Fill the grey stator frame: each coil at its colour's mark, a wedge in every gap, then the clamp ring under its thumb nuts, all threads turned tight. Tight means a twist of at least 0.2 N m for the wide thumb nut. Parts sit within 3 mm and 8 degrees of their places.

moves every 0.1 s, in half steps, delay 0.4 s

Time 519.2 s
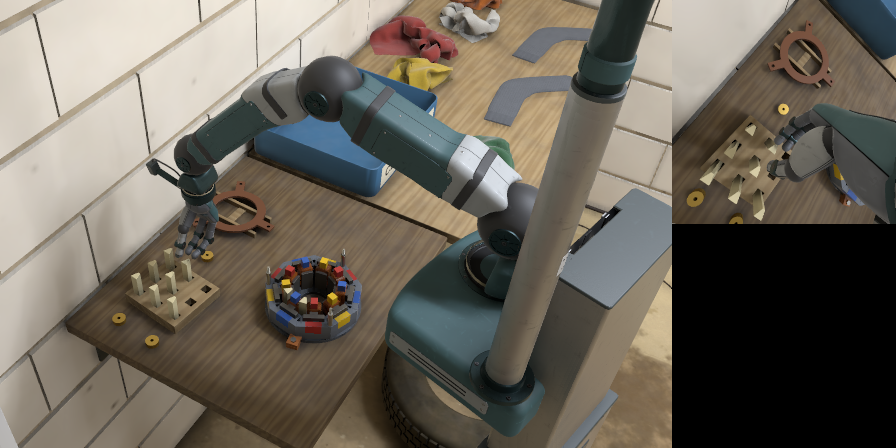C543 R438776523465580451547560565025t515527625i524567626m506567625e506659496

R499534502
R500528500
R500520500t500506500i500494500m500495500
R501510502
R503504503i500493500m500495500
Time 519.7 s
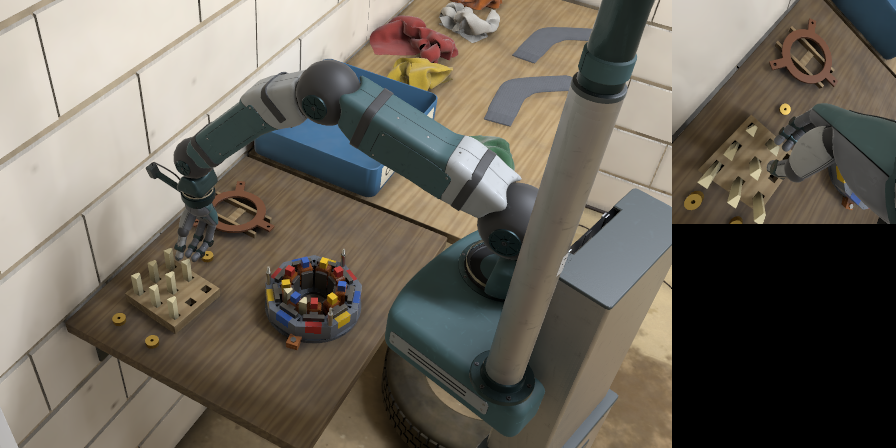C543 R438779523465580451547560565025t515527625i524567626m506567625e505662497

Rt500505500i500493500m500495500
Rt500505500i500493500m500495500
R500500500t500500499i500493500m500494500
Ri499492499m500494499
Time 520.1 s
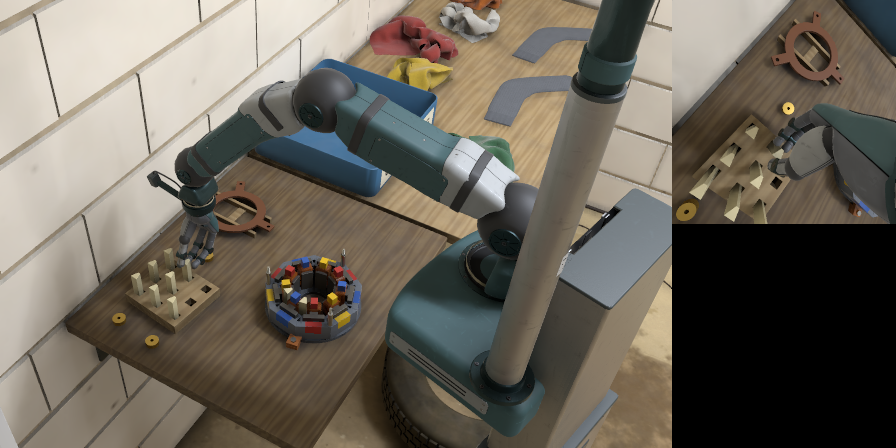C543 R438784523465580451547560565017t515531625i524563626m506564625e504665497

Rm500494499
Rm500494500
R500500500m500499500
Rt501507499i499496499m500499499
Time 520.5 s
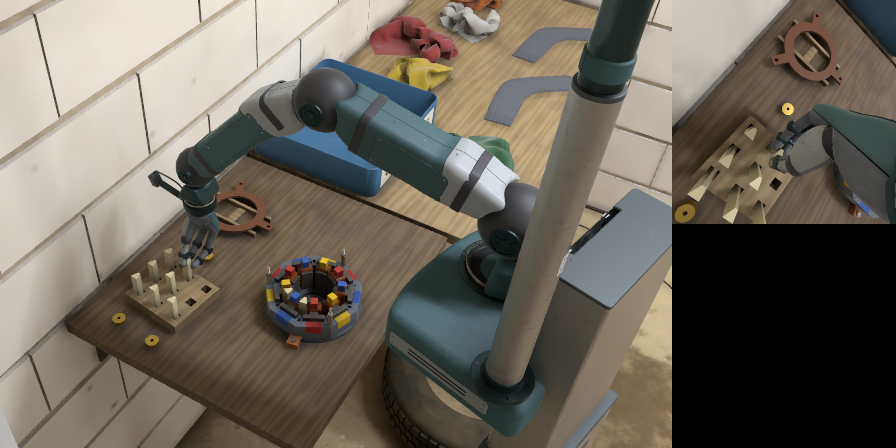C543 R438784523465580451547560565010t515533625i525557627m506559626e504665498

R500498500m500499498
R500492500
R500482500i499495498
R500472500
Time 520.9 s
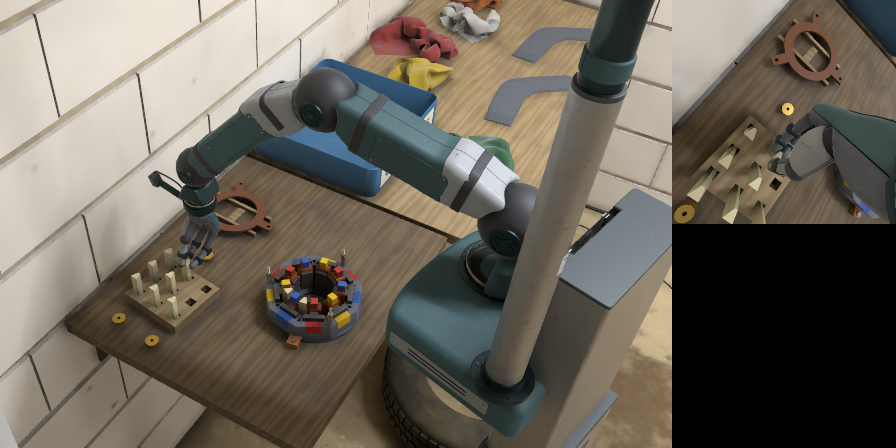C543 R438784523465580451547560565009t515529625i524552626m506554626e504665498

R500466500
R500460500
R502452499500502500500
R518428495500510500500
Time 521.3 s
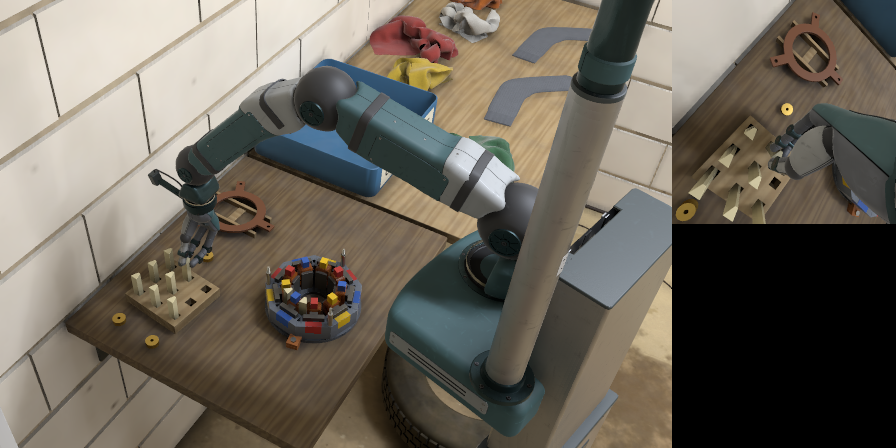C543 R438782523465580451547560565008t515531625i525552626m506555625e505664497

R540408491500524500500
R578412484500546500500
R614434476500568500500
R632464471498580499500
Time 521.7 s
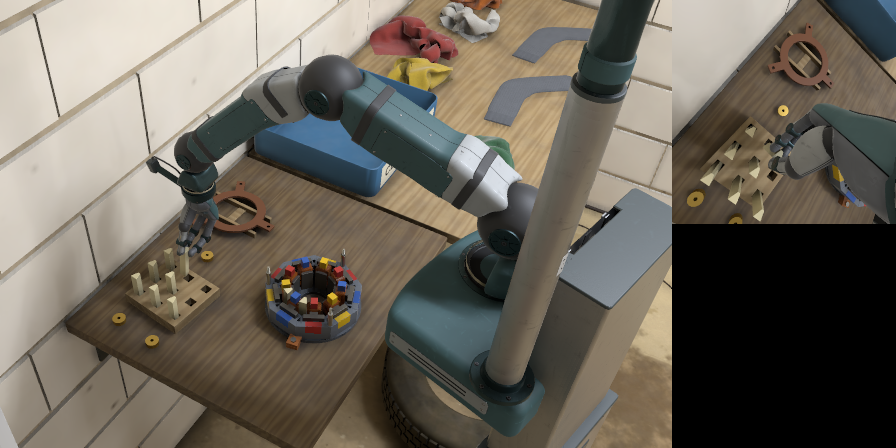C543 R438774523465580451547560565007t515531625i525551626m506555625e507658496

R635488468499582498500
R633504467499582498500
R624512469498578499500
R597530477498560499500
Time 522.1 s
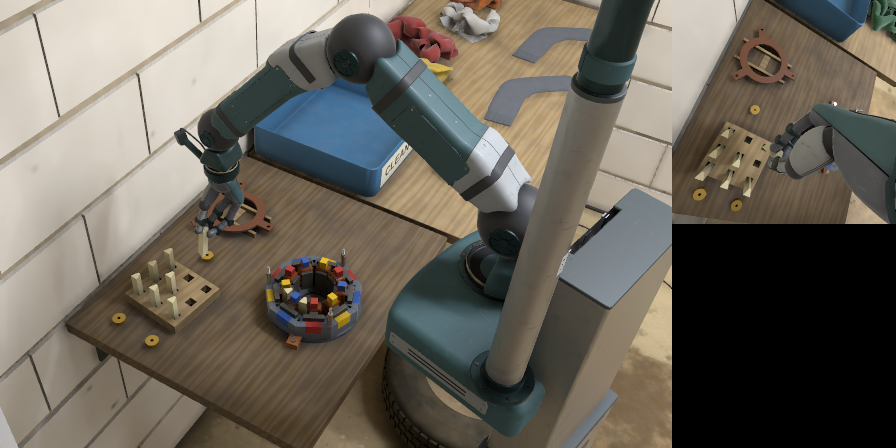C543 R453757521451580465564561547007t515531625i525551626m506555625e518636492

R563544486499540498500
R529542494499520498500
R509532497
R502522499
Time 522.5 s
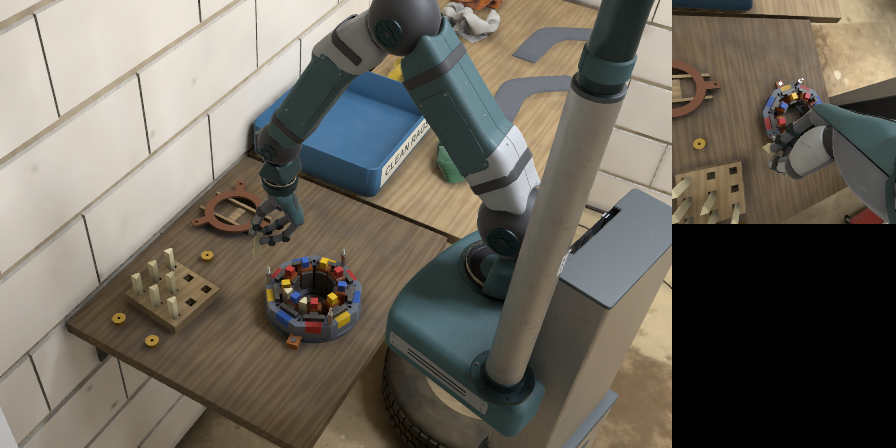C543 R480756515439579498579561504007t515531625i525551626m506555625e531623487

R500514500
R498510501
R498508499
R500504500
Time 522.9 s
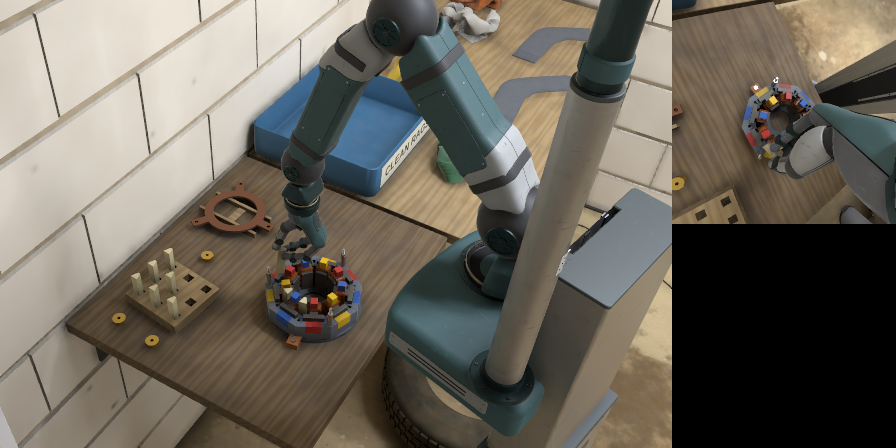C543 R488764514440580509579560488007t515531625i525551626m506555625e529625489

hold
hold
hold
hold
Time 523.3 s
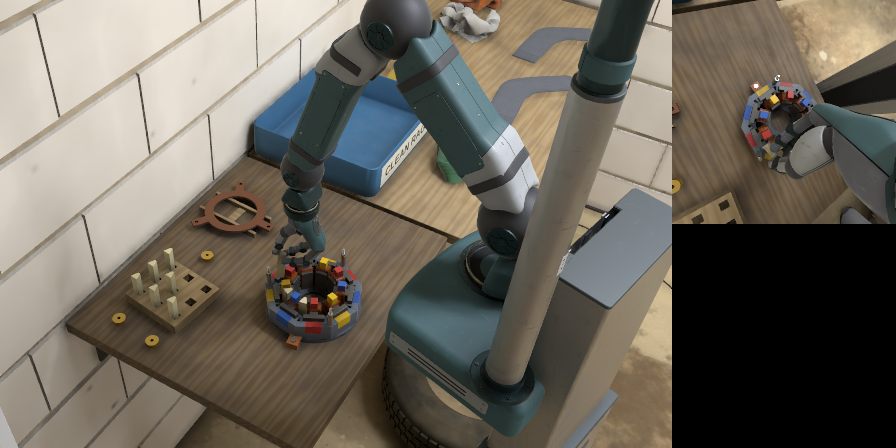C543 R488767514440580509579560488007t515531625i525551626m506555625e527627490

R499508502497502495500
R497516503495504490500
R499518502494502492500
R502514501
R509510498500502500500
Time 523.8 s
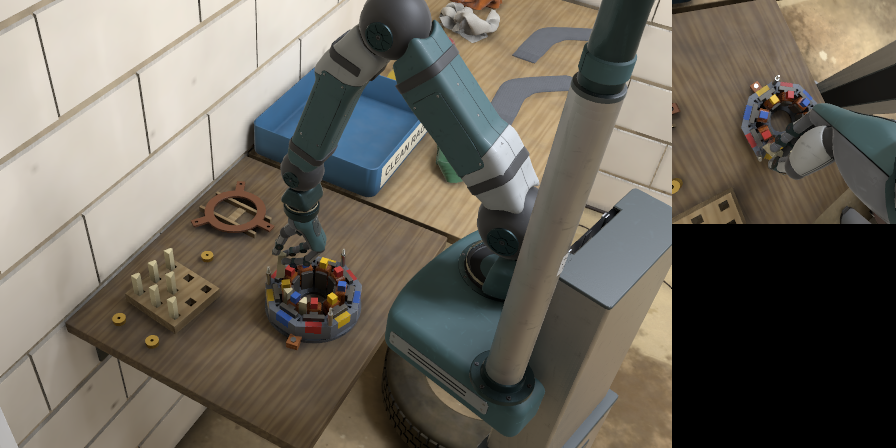C543 R488767514441580509579560488007t515531625i525551626m506555625e527627490

R513506498
R513506498
R511508499
R506512500
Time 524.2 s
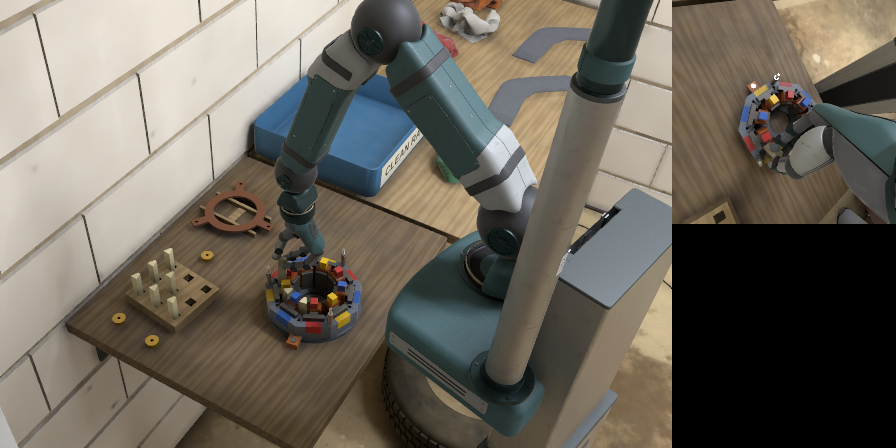C543 R488771514445583507582556486007t515531625i525551626m506555625e524630492

R500516500
R496522501
R495524503
R497516503
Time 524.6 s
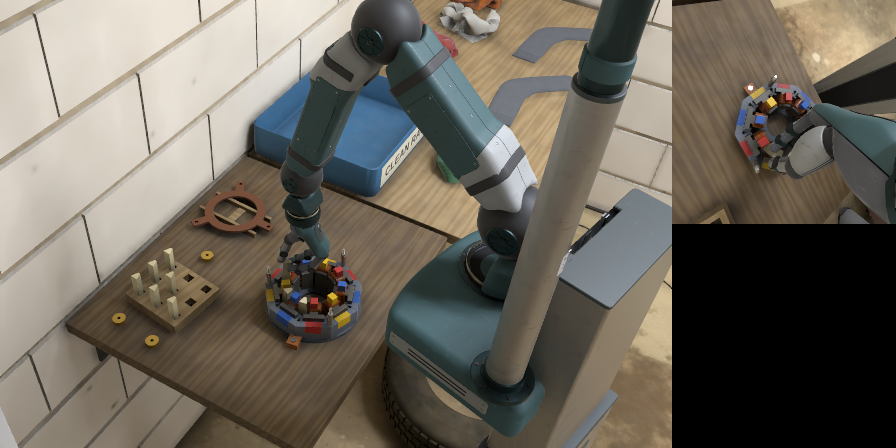C543 R491772514444583508581556485006t515532625i525551626m506555625e524631492

hold
hold
hold
Rt501504499i499498499m500499500
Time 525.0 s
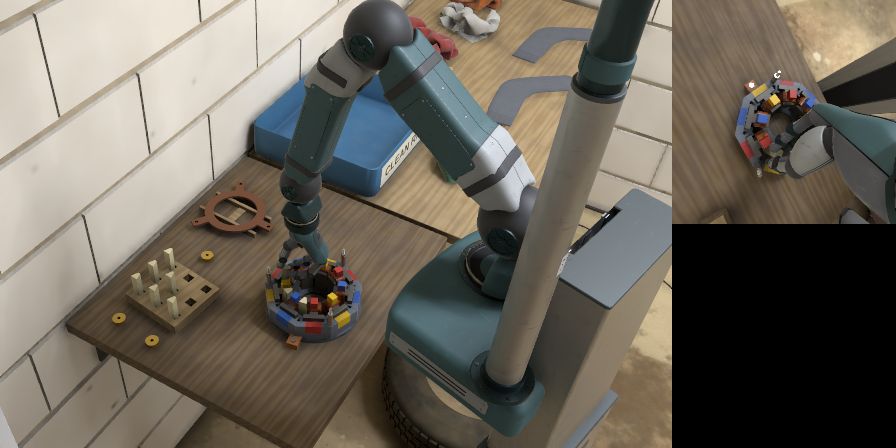C543 R490777514445583508582556485006t515532625i525551626m506555625e522634494

R500500500t500500499i500505500m500505500
Rt500496500i500512500m500510500
Rt500495500i499513500m500511500
Ri499512499m500510500
Rm500505500
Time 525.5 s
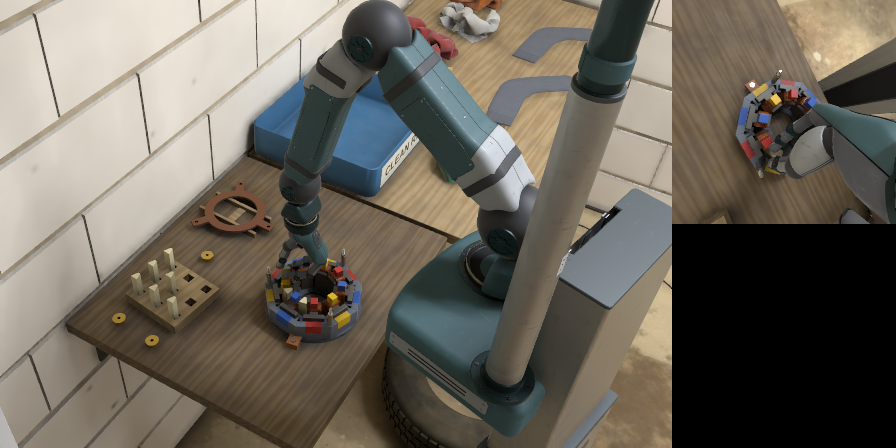C543 R490777514445583508581556485007t515532625i525552626m506555625e521635494

Ri500507500m500501500
Ri500502500
R502500499i500499500
R507498498500502500500
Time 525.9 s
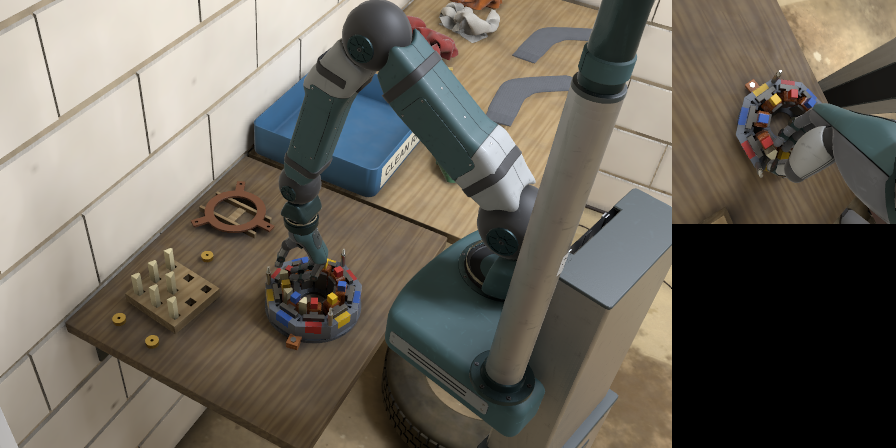C543 R490777514444583508581556485023t515528624i524564625m506567625e521635494

R509498498
hold
hold
hold
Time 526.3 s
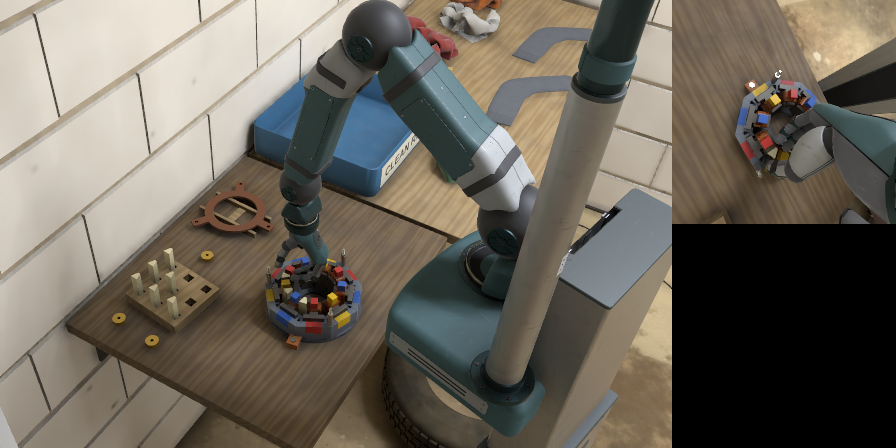C543 R490777514445583508581556485025t515527624i524568625m506567625e521635494

R490482497500494500500
R475462494500484500500
R443444487499464502500
R412436480499446504500
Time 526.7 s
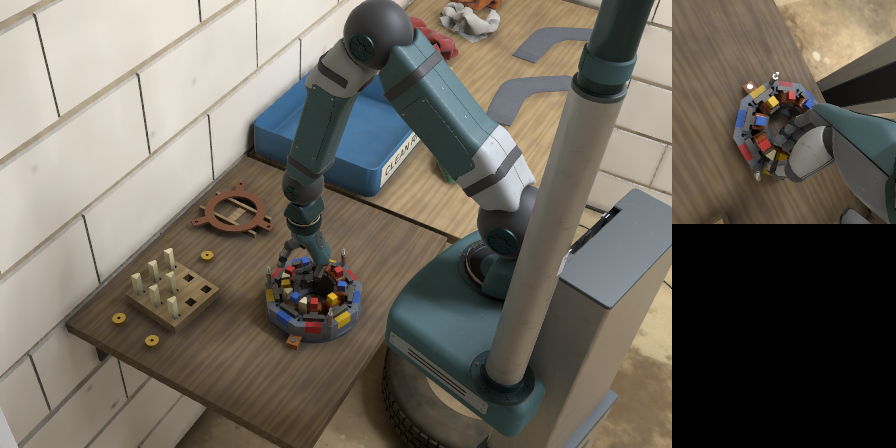C543 R491777514445583508581556484025t515527624i524567625m506567625e522634494

R389454473499436504500
R380480470501432504500
R375502471501430504500
R377516471501430504500
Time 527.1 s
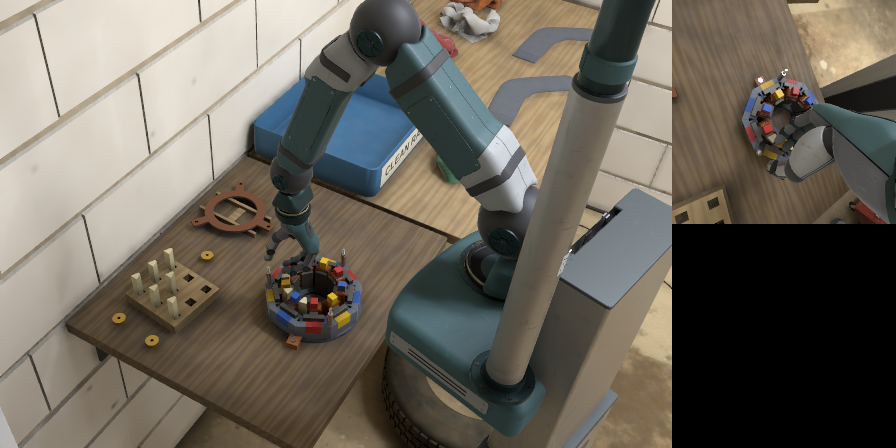C543 R483768511443582498582557499025t515527624i524567625m506567625e524630491

R378538469501434504500
R385556472501440504500
R411554477501452504500
R441540486501468504500
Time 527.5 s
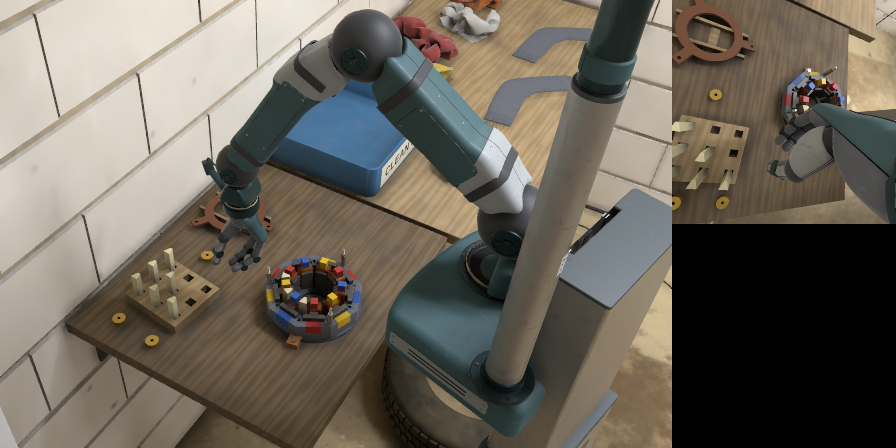C543 R458764504449581470571559538025t515527624i524567625m506567625e517634485

R473520494
hold
hold
R502500501500500500500
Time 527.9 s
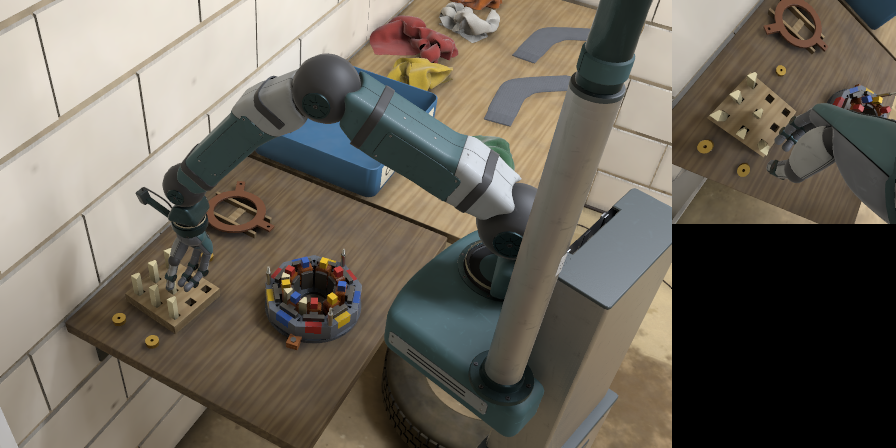C543 R437774498464580452550560563025t515527624i524567625m506567625e505650483

hold
hold
R499508502
R499516502500498500500
R502526501
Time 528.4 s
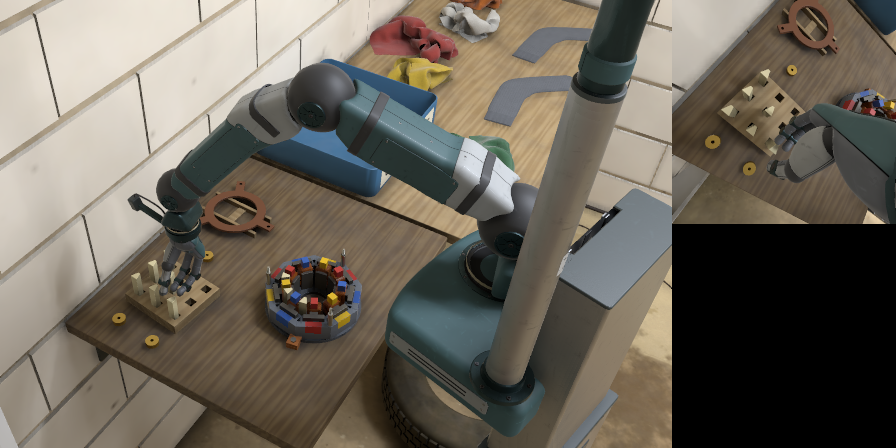C543 R435776497465580451547560565025t515527624i524567625m506567625e503654483

R502534501
R500530500
R500522500t500505500i500497500m500496500
R501510502
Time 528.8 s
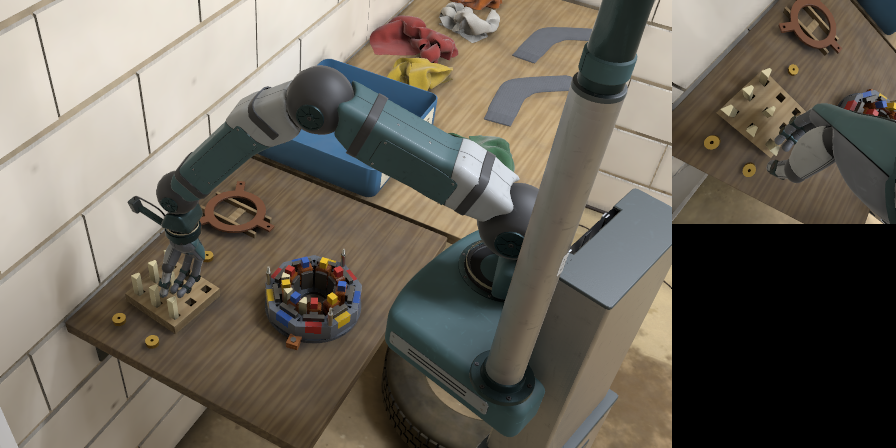C543 R435778497465580451546560565025t515527624i524567625m506567625e502655483

R503504503t500505500i500497500m500496500
R503500503t500504500i500497500m500496500
Rt500504500i500497500m500496500
Rt500504500i500497500m500496500
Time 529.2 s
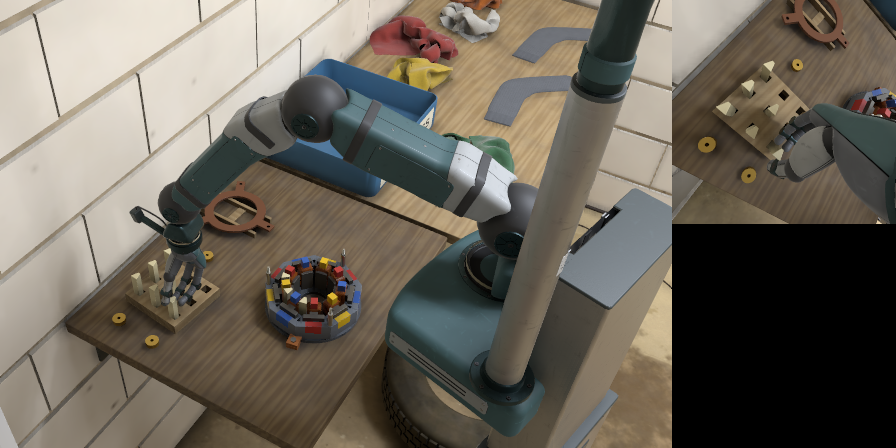C543 R435784497465580451546560565021t515529624i524566625m506565625e501660484

Rt500499500i500496500m500495500
Rm500495500
Ri500496500m500495500
Ri500496500m500495500
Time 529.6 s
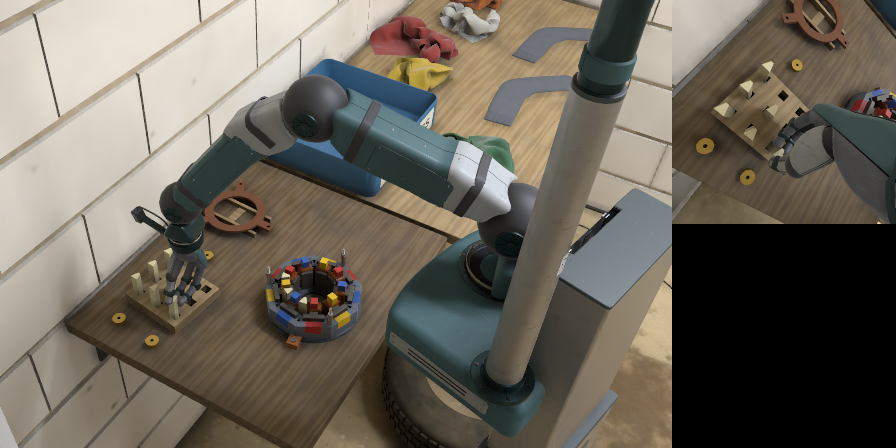C543 R435784498465580451546560565013t515533625i524562625m506560625e501660484

Ri500495500m500494499
Ri500495500m500495499
Ri499494500
Rt500504499i499496499m500499499
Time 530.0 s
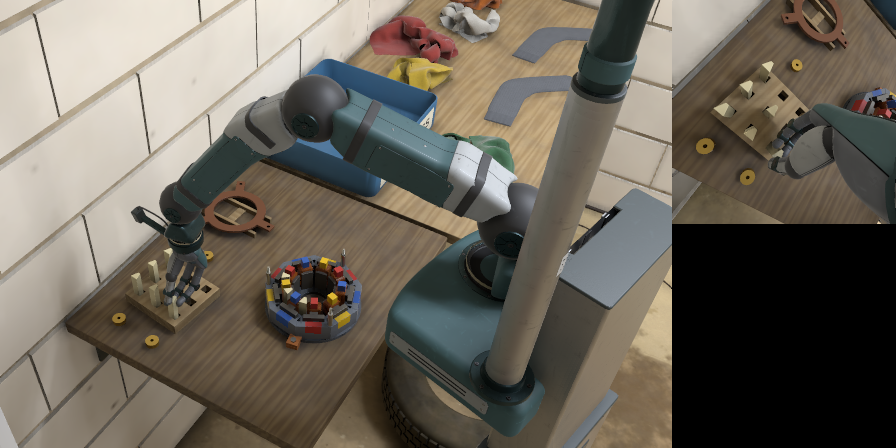C543 R435784498465580451546560565011t515531625i524559625m506556626e501660484

Rt500508498i499498499m500498499
hold
hold
R500492500
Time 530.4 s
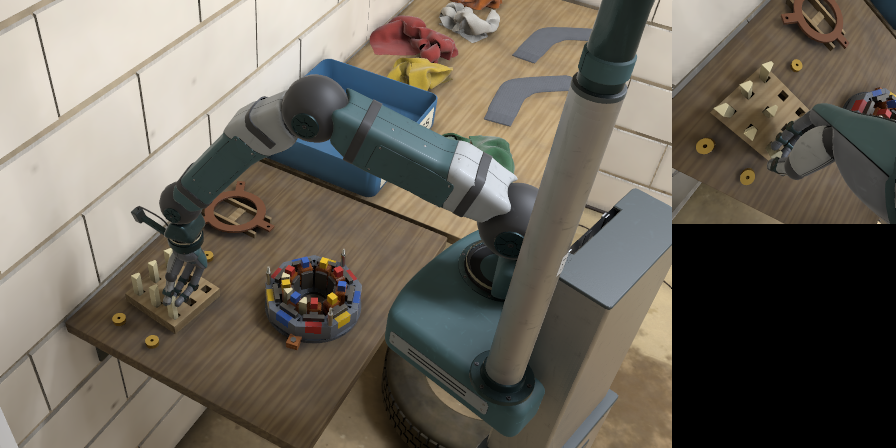C543 R435784498465580451546560565009t515529625i525555626m506552626e501660484

R500482500
R500472500
R502466501
R516460501500494500500
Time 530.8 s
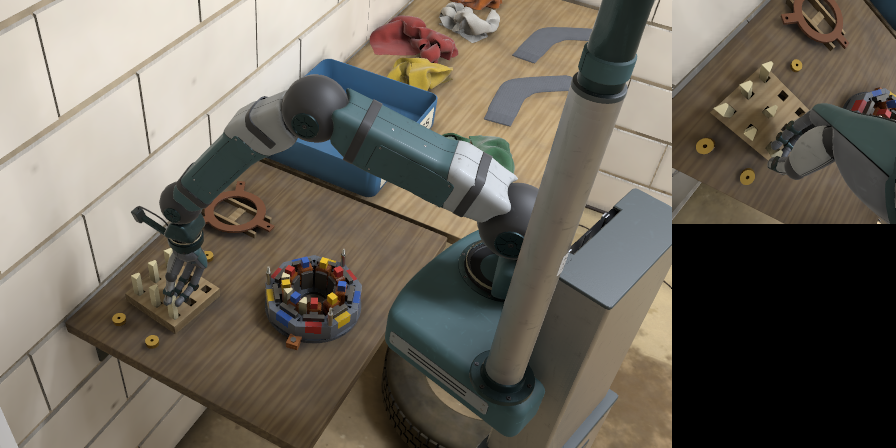C543 R435784498465580451546560565008t516531625i524556626m506552626e501660484

R537452501500484500500
R574426504500470500500
R606406503500456500500
R623412502500448500500
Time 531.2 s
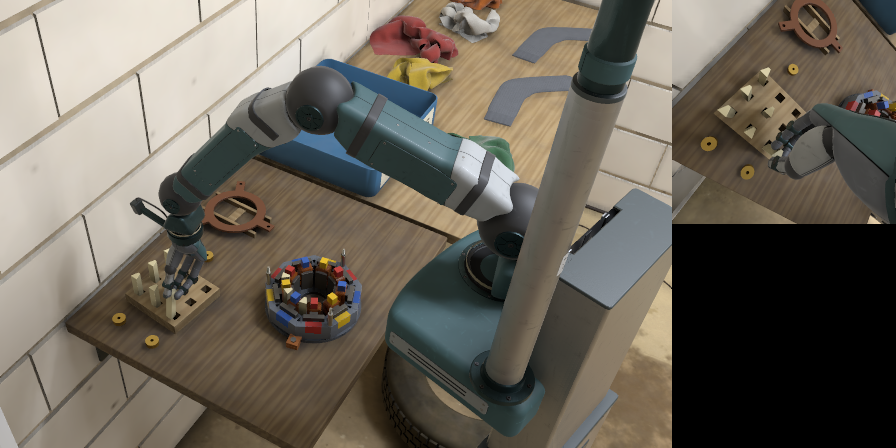C543 R436778498465580451546560565007t516532624i524556626m506552626e502656484

R629436501500446500500
R629468501501446498500
R627490501499446498500
R627502501499448498500
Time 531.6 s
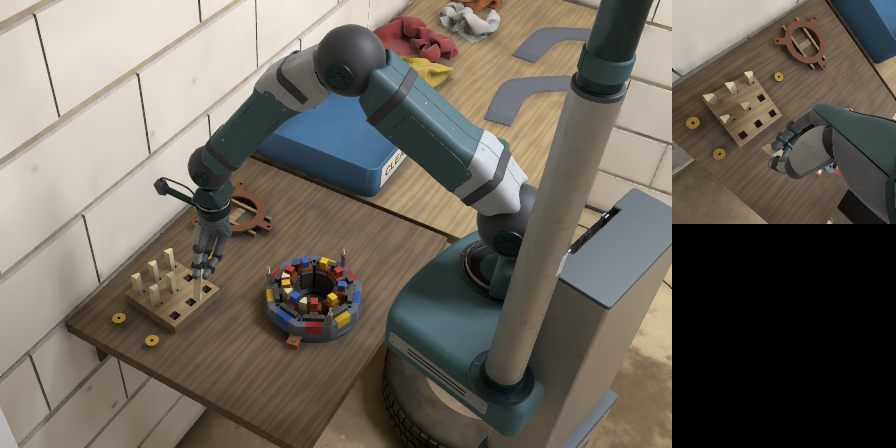C543 R453762498478580444528560575007t516532624i524556626m506552626e512639484

R627510501499450498500
R621528499501454498500
R609542499500460500500
R575542500500474500500
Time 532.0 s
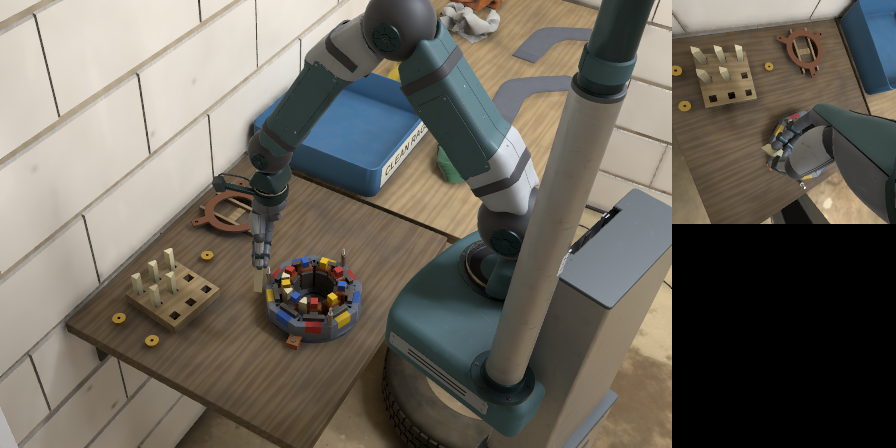C543 R481756498500580440498560580007t516532624i524556626m506552626e528624484

R540532500499486498500
R515522500
R504516499500498500500
R500510500
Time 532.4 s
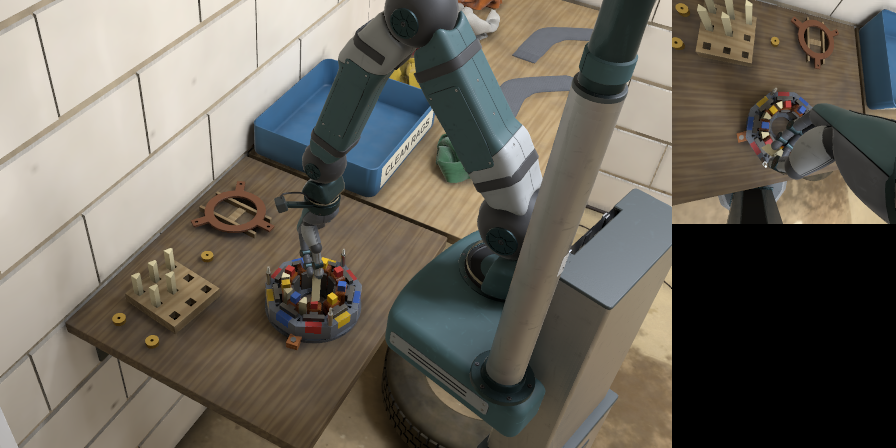C543 R506762498519580443474560576007t516532624i524556626m506552626e535621488

R500506500
hold
R500502500
hold
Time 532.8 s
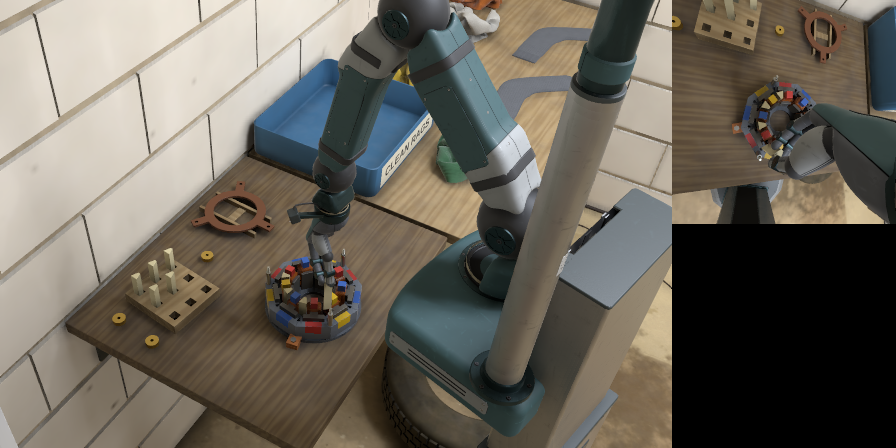C543 R509766498521580444471560575007t516532624i524556626m506552626e533623491

R500500500
hold
hold
R503508503503506505500
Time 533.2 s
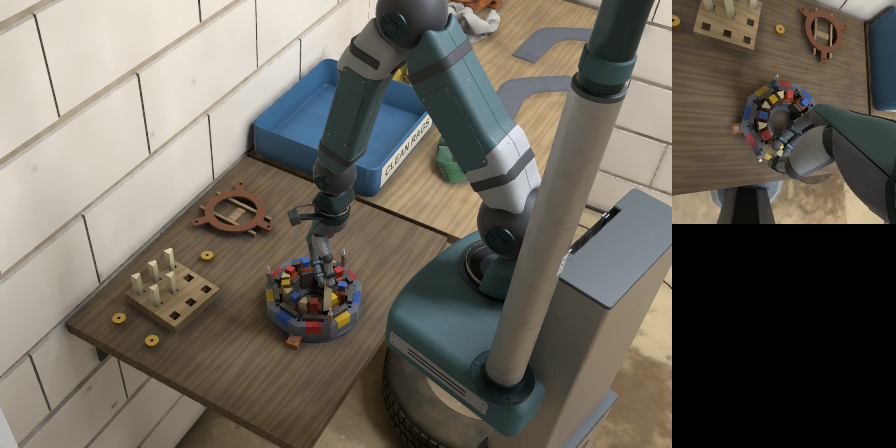C543 R509767498521580444471560575007t516532624i524556626m506552626e532624491

R505516504506512508500
R505518506
R500514506501504502500
R498510508
R497508511500502500500
R497506511500502500500
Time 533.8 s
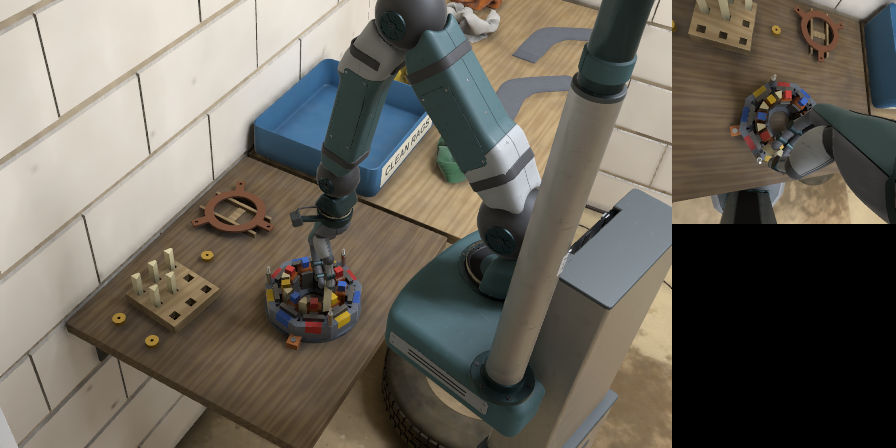C543 R509769499517582445473558577007t516532624i524556626m506552626e532625492

R497508510500502500500
R498512506
R498516499
R498520493
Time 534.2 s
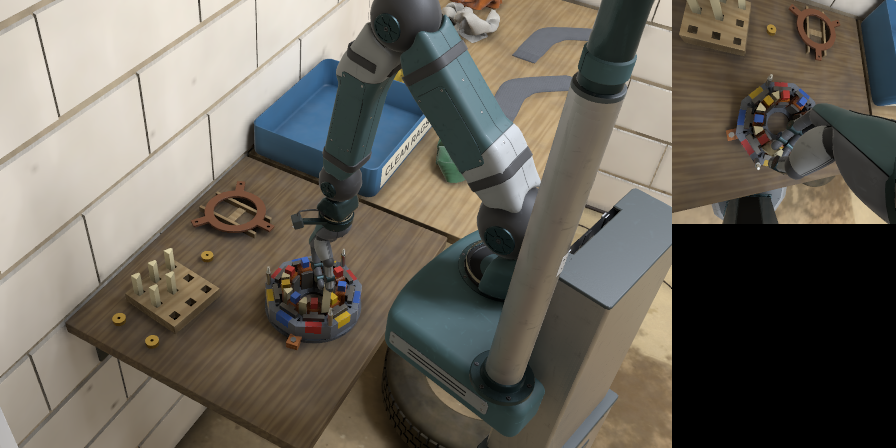C543 R509771500515582445474557578007t515532624i524556626m506552626e531627494

R499524489500496500500
R501518490
hold
hold
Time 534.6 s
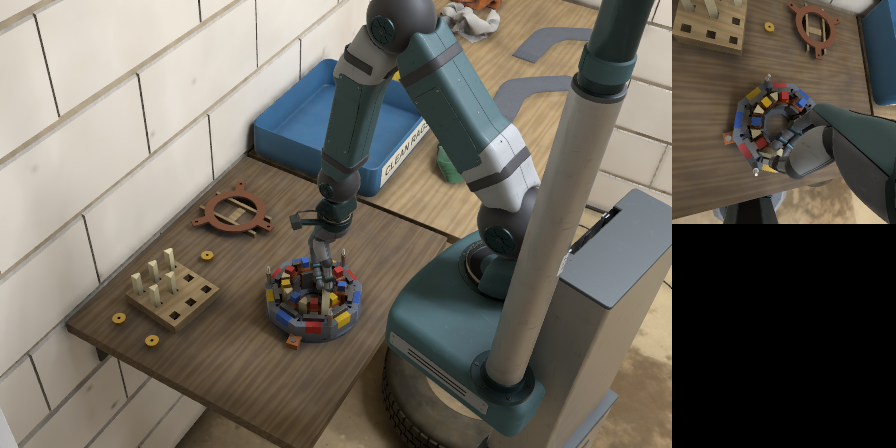C543 R508774502514582445475557578006t515533624i524556626m506552626e529629496

hold
R503502497
R503496497
R504488495
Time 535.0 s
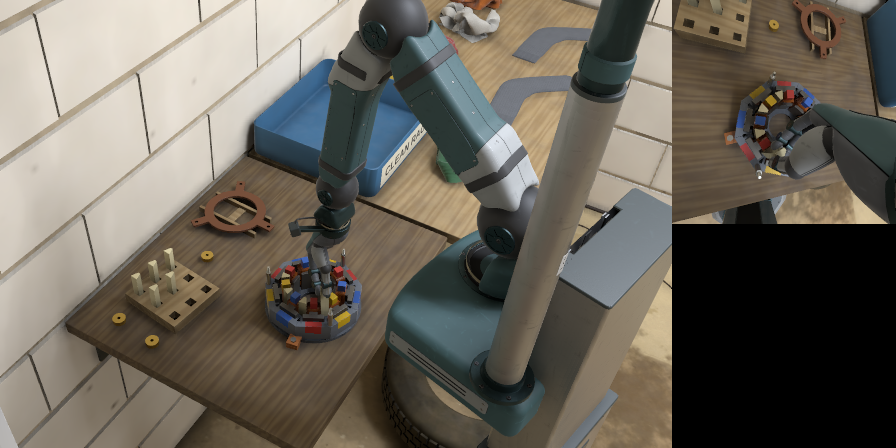C543 R508776501515582445473557578005t515533624i524555626m506549624e527631497

R501478496
R501474498
R500474500
R500480500
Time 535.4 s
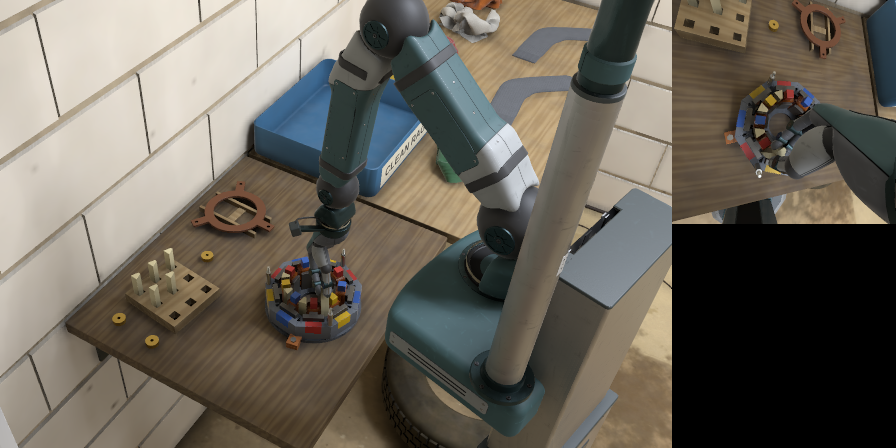C543 R508776500515582445473557578005t515533624i525556626m506550625e527630496

R500486500
hold
hold
hold
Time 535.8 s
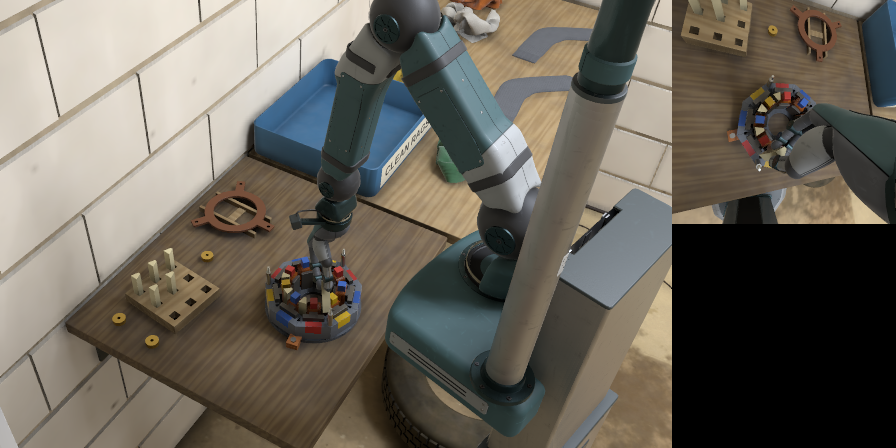C543 R508771500515582445473557578004t515534624i524556626m506550625e530627494

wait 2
R500478500
R497456497502496501500
R490444484503484505500
R482448470507470506500
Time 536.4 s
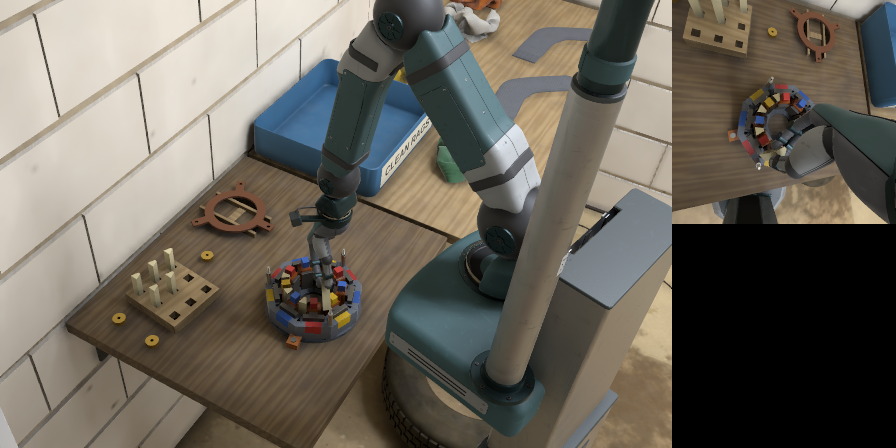C543 R508769500515582445473557578004t515534624i524556626m506550625e531625493

R472466454510456509500
R467486444511446512500
R462496438513440512500
R463502437513440512500
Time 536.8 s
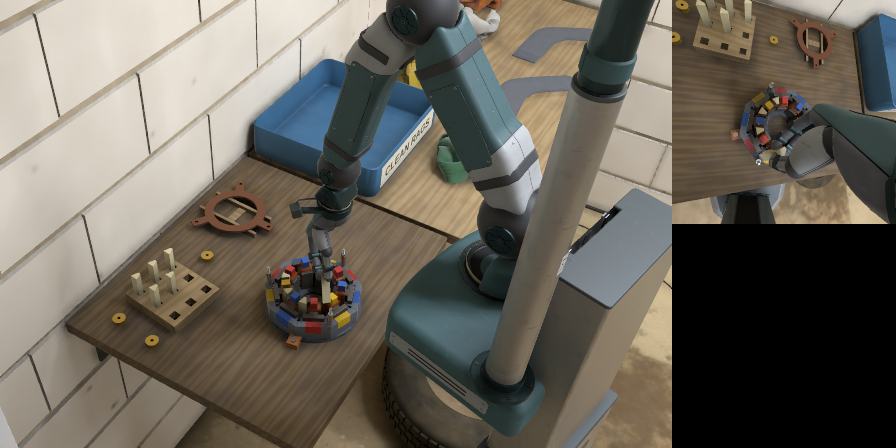C543 R508762499517583447469556577004t515534624i524556626m506550625e536620488

R463514435512442514500
R465530435512442514500
R469556438512446514500
R473576446511454512500
